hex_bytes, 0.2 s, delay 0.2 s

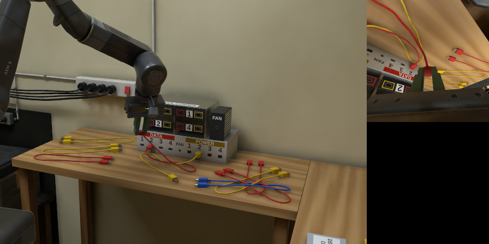R -123 381 1248, -17 90 40, -92 0 -39, 16. Camera 494, 1 27 96, 100 -2 0

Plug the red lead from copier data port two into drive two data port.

7337E380593D7ECA93FFF
